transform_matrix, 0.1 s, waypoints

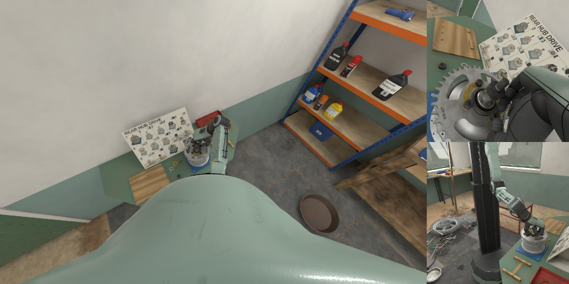R 607 49 145, 0 0 -100, 19 98 0, 4, tips 23 40 128, 24 74 130, 8 52 89, -13 48 79. Base. Head -3 58. Camera 98 -4 992, 53 -3 -85, -5 -100 0
matrix: -0.981 0.195 0.005 0.607 0.195 0.981 -0.002 0.049 -0.005 -0.001 -1.000 0.145; gripper: 0.004; thumb: 0.023 0.040 0.128; index: 0.024 0.074 0.130; middle: 0.008 0.052 0.089; ring: -0.013 0.048 0.079
base: 0.000 0.000 0.000
head: -0.055 1.013

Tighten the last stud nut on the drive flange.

matrix: -0.980 0.201 0.002 0.607 0.201 0.980 -0.004 0.050 -0.003 -0.003 -1.000 0.145; gripper: 0.000; thumb: 0.023 0.044 0.128; index: 0.025 0.068 0.130; middle: 0.008 0.052 0.088
base: 0.000 0.000 0.001
head: -0.050 1.011
